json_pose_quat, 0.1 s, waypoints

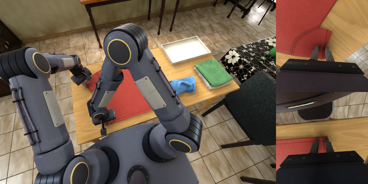R 271 80 14, 0 -1 -100, 0 100 -1, 23. L 570 157 15, 0 0 -100, -53 85 0, 22. Base. Camera 34 -21 725, 45 -16 -88, -33 -94 0
{"right": {"position": [0.271, 0.080, 0.014], "rotation": [0.000, 0.000, 1.000, -0.003], "gripper": 0.023}, "left": {"position": [0.570, 0.157, 0.015], "rotation": [0.000, 0.277, -0.961, 0.000], "gripper": 0.022}, "base": [0.000, 0.000, 0.000]}

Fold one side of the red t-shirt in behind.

{"right": {"position": [0.271, 0.075, 0.012], "rotation": [0.000, 0.000, 1.000, 0.001], "gripper": 0.016}, "left": {"position": [0.572, 0.153, 0.013], "rotation": [0.001, 0.276, -0.961, 0.002], "gripper": 0.016}}
